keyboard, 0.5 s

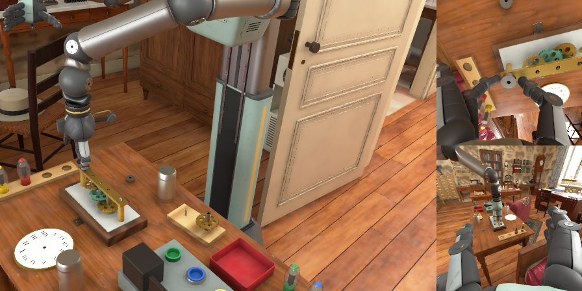R -536 434 1333, 35 7 -93, -93 -8 -35, 126, tips 0 -75 145, 23 74 147, 0 74 147, -23 74 147. L -298 675 960, 0 100 1, 45 1 -89, 31, tips 0 25 145, 23 -100 131, 0 -24 146, -23 -97 134. Base. Camera 791, 5 52 85, 99 -10 0

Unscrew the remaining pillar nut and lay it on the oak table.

L> s1 e59 j1 ring 0 1 1
